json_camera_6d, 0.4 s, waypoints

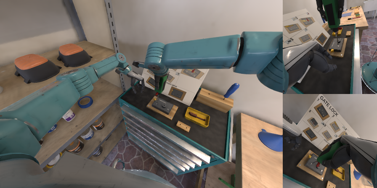R 99 -50 511, 1 68 73, 60 -59 54, 36, tips 15 20 124, 24 71 125, 7 71 125. L -18 -19 636, 5 93 37, -99 9 -7, 13, tips 15 -27 125, 16 -66 125, 6 -43 74. Base. Camera 542, 0 -69 -73
{"right": {"position": [0.099, -0.050, 0.511], "rotation": [-0.799, -0.435, 0.416, 0.602, -0.590, 0.539], "gripper": 0.036, "thumb": [0.015, 0.020, 0.124], "index": [0.024, 0.071, 0.125], "middle": [0.007, 0.071, 0.125]}, "left": {"position": [-0.018, -0.019, 0.636], "rotation": [0.102, 0.366, -0.925, -0.993, 0.086, -0.075], "gripper": 0.013, "thumb": [0.015, -0.027, 0.125], "index": [0.016, -0.066, 0.125], "middle": [0.006, -0.043, 0.074]}, "base": [0.000, 0.000, 0.000]}

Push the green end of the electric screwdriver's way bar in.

{"right": {"position": [0.099, -0.042, 0.519], "rotation": [-0.800, -0.432, 0.417, 0.600, -0.589, 0.541], "gripper": 0.021, "thumb": [0.017, 0.046, 0.117], "index": [0.022, 0.057, 0.122], "middle": [0.006, 0.056, 0.120]}, "left": {"position": [-0.018, -0.020, 0.635], "rotation": [0.106, 0.367, -0.924, -0.993, 0.088, -0.079], "gripper": 0.013, "thumb": [0.015, -0.027, 0.125], "index": [0.015, -0.067, 0.125], "middle": [0.007, -0.043, 0.074]}, "base": [0.000, 0.000, 0.000]}
